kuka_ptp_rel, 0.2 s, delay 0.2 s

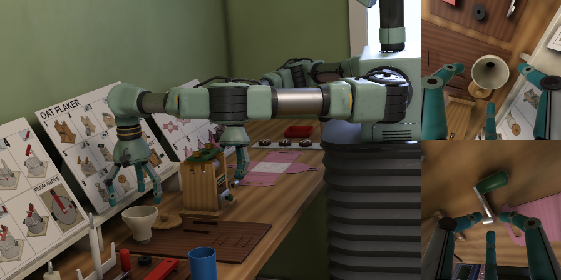R joints 81 43 -90 101 -115 84 8, 509 -160 37, 3 27 -96, -91 -40 -14, 37, tips 0 -27 147, 23 13 146, -23 13 146. L joints 98 30 -101 52 -114 107 28, 644 304 134, 0 0 -100, 76 65 0, 106, tips 0 62 147, 53 -31 147, -52 -30 147. Torso joints 376. Base. Camera 17 1798 670, 27 -93 -25, -96 -25 -9

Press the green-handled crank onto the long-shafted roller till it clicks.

R: PTP_REL {A1 1.66, A2 -0.52, A3 -1.79, A4 -0.11, A5 0.90, A6 -0.35, A7 -13.85}
R: GRIP(45.8)
L: PTP_REL {A1 -0.01, A2 -0.01, A3 0.00, A4 -0.05, A5 0.01, A6 0.00, A7 -0.03}
L: GRIP(106.5)
